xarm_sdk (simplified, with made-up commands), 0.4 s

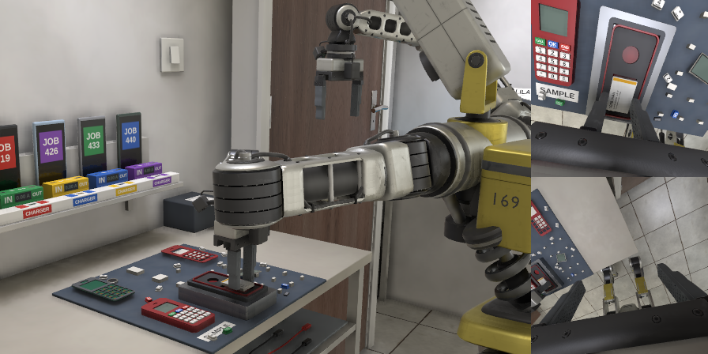R 401 -44 332, 0 0 -100, 0 -100 0, 110. L 297 333 57, 1 0 -100, 23 -97 0, 33. Base. Camera -486 1020 466, 71 -67 -20, -68 -73 2
right.set_servo_cartesian([401.1, -44.0, 332.2, 180.0, 0.0, 0.0])
right.set_gripper_position(850)
left.set_servo_cartesian([296.8, 333.0, 57.3, 180.0, -0.7, 13.4])
left.set_gripper_position(258)
base.move(0.0, 0.0, 0.0)

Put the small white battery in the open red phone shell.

right.set_servo_cartesian([401.3, -44.0, 332.1, 180.0, 0.0, 0.0])
left.set_servo_cartesian([297.6, 333.3, 54.6, 180.0, -0.7, 13.3])
left.set_gripper_position(241)
